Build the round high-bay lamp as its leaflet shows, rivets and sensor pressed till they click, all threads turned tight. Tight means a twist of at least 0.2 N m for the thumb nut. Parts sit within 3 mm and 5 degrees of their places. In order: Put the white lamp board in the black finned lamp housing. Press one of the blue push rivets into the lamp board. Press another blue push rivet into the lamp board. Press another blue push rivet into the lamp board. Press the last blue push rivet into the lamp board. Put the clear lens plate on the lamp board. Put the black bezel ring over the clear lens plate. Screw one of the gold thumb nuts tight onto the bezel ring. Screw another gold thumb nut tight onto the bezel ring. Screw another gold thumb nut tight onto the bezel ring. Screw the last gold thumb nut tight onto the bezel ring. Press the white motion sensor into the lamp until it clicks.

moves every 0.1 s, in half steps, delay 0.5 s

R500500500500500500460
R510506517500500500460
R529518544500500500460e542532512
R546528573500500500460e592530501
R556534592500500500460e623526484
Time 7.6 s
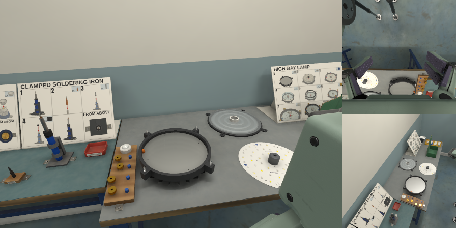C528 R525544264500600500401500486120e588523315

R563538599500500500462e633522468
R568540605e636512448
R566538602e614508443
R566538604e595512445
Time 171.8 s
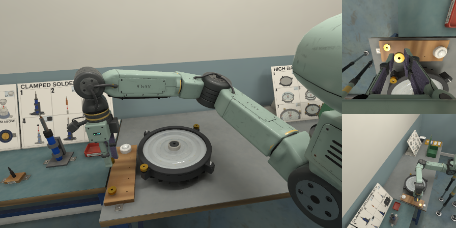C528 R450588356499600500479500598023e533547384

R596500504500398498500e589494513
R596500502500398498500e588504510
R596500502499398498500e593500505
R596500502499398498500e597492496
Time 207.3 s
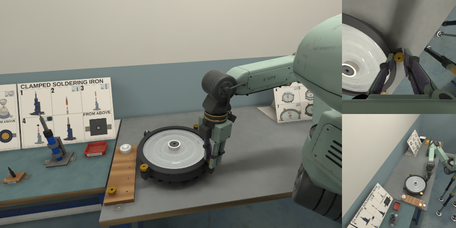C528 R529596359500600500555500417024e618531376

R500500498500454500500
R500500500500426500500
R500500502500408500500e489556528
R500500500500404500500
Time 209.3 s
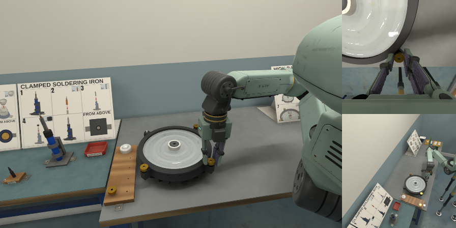C528 R529596359500600500600500502024e616546384

hold
hold
R500500498500502500512
hold
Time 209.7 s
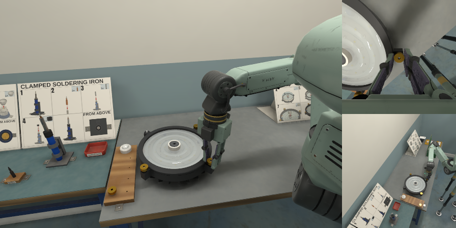C528 R529596358500600500568500426024e618532376

hold
hold
hold
hold
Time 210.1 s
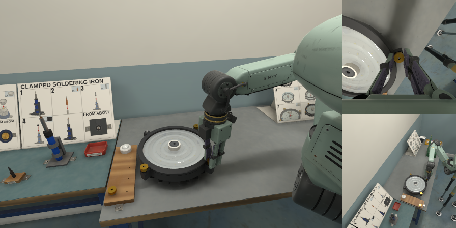C528 R529596359500600500552500415024e618528374

R496476499500496500500
R490456500500492500500e490498506
R470466495500474500503e462526538
R447490492498454500500e431540560
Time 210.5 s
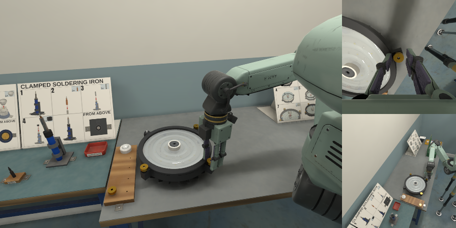C528 R529596358500600500552500414036e618528374

R419504487498430500500e397532562
R403502483500414500500e378522556
R393500481502406500500e368524547
R389502482502402500500e366528536
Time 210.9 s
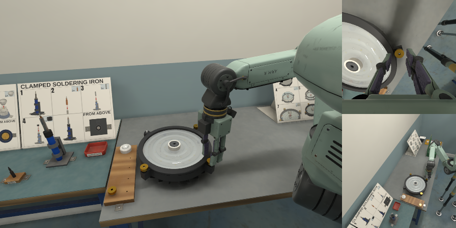C528 R528590358500600501556501417036e618528374

R389504482500402502500
R389502482500402502500
R389502484500402502500e384516497
R387502484501400502500
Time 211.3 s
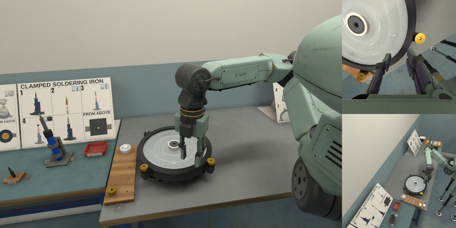C528 R513590356500600499587499451039e597535387

R389502482501402502500
R392504481500404502500
R395514482500404502500
R411526485501412504500
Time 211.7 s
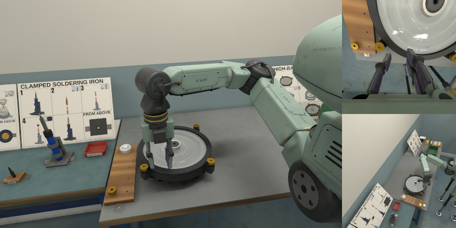C528 R485591351501600499595499532039e568541392

R439536490501430504500
R466542494500450502500
R484542498500472502500
R494536501501490502500
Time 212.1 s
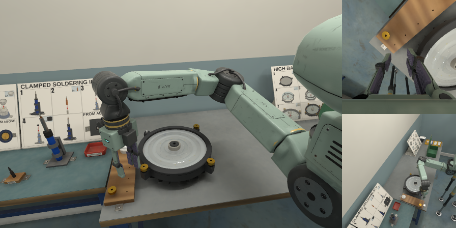C528 R461591347501600499549500587039e543545388

R498520501501498502500
hold
hold
hold
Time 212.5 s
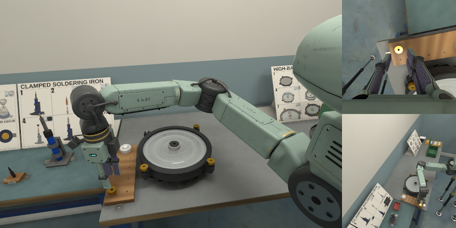C528 R450598345501600500506500600039e530551384

hold
R500516500
R499532498
R499536498
R500528500
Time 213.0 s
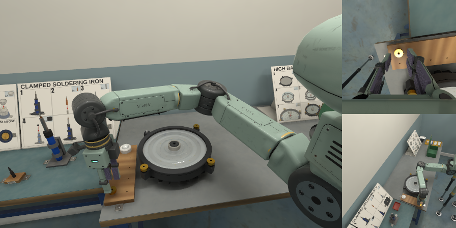C528 R449603345500600500501500600039e530554384

R500514500
R500504500
hold
R500500500500500500475
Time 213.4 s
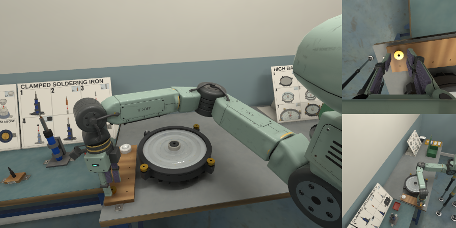C528 R449608345500600500502500600039e530555384

hold
hold
hold
hold
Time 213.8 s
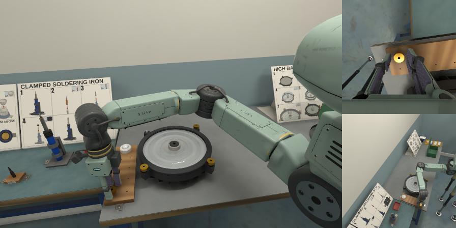C528 R449610345500600500502500600039e530557385

hold
hold
hold
R500474500500498500500
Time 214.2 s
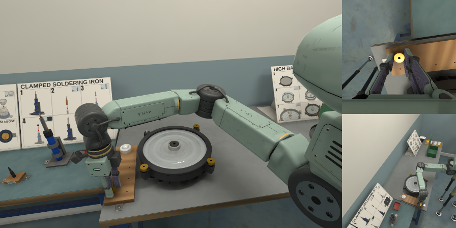C528 R449610345500600500502500600024e530557385

R500448500500492500500
R500438500500474500500e499480496
R501440502500454500500
R505430514500432498500e508456494
R510422529500416498500e515450495
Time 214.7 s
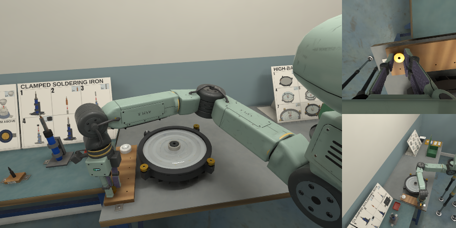C528 R449610345500600500502500600023e530557385

R518440556500408500500e531468507
R528468583500402500500e549478518
R533488596498400500500e554498525
R533496596500402500500e552498523
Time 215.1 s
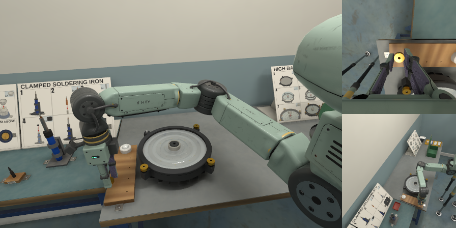C528 R449598345499600500482500598023e530553384

R532500598500400500500e551494518
R533500596502402500500e543504516
R532500598502400500500e544498512
R533498596500400500500e539494509
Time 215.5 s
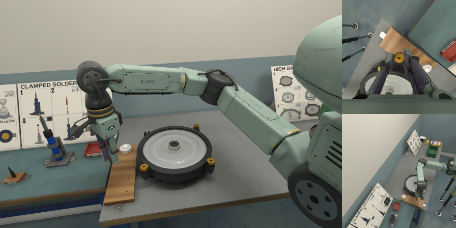C528 R453586357500600500424500565023e537544385

R532496592500406500500e529504509
R529498587502412500500
R523500569502430500500
R519500552502448499500
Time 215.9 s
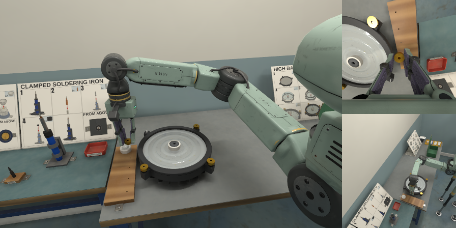C528 R460585378500600500400500497023e548545390

R513500540502472499500
R511500533502490500500
R508500520
hold
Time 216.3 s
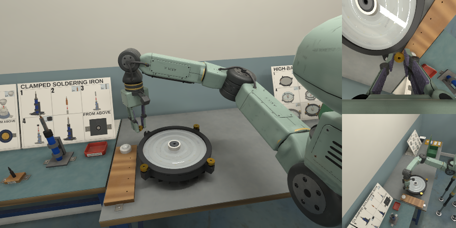C528 R467585398500600499426499433023e555546392

hold
hold
hold
hold
